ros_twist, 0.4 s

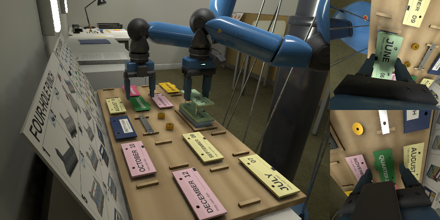R 469 -151 68, 0 1 -100, 100 0 0, 79. L 320 0 105, 0 0 -100, 100 0 0, 55. Base. Camera 667 635 372, -32 -85 -41, -94 34 3

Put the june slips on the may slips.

right_twist: {linear: {x: -0.006, y: 0.004, z: -0.051}, angular: {x: 0.00, y: 0.00, z: 0.00}}
right_gripper: {position: 0.079}
left_twist: {linear: {x: 0.000, y: 0.000, z: -0.049}, angular: {x: 0.00, y: 0.00, z: 0.00}}
left_gripper: {position: 0.049}
cmd_vel: {linear: {x: 0.000, y: 0.000}, angular: {z: 0.000}}
